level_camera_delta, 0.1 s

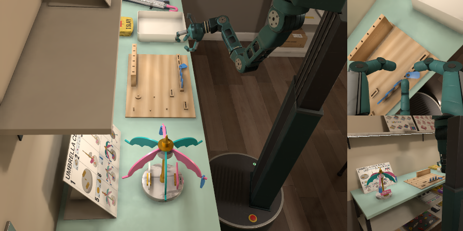R 120 1026 1514, -57 80 20, 81 52 27, 42, tips 0 -29 137, 25 14 136, -25 15 136. Base. Camera 1183, 5 72 69, 100 -7 0

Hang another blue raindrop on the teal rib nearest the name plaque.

R507539492473504499501t500500500i500500500m500500500 B500500500
